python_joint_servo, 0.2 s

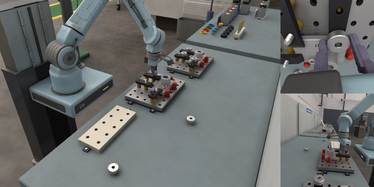R joints -77 42 -54 121 39 51 143, 397 261 90, 1 1 -100, -20 98 1, 35. Torso joints 503. Base. Camera 871 -672 667, -42 72 -56, 86 51 0
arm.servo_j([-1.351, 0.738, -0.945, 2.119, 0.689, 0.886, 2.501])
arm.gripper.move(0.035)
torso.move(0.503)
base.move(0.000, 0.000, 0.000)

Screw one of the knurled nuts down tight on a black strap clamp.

arm.servo_j([-1.366, 0.750, -0.968, 2.122, 0.703, 0.902, 2.561])
arm.gripper.move(0.000)
